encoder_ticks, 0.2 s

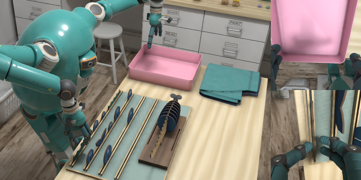R joints 74 130 -72 139 100 -54 28, 303 -415 70, 17 3 -99, 99 2 17, 13, tips 0 -15 145, 12 15 147, -12 15 146. L joints 77 85 -28 124 -71 109 -28, 372 287 189, 1 0 -100, 0 -100 0, 126, tips 0 75 145, 12 -74 147, -12 -74 147. Torso joints 439. Base. Camera 830 -1384 1062, -25 78 -57, 94 33 4
2890,3528,1232,3626,3185,1431,2370,13,0,-15,145,12,15,147,-12,15,146,2930,3016,1726,3456,1235,3292,1730,126,0,75,145,12,-74,147,-12,-74,147,439,0,0,2048

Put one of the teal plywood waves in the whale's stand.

2884,3534,1223,3628,3177,1444,2377,13,0,-14,145,12,15,147,-12,15,146,2930,3016,1726,3456,1236,3292,1731,126,0,75,145,12,-74,147,-12,-74,147,439,0,0,2048
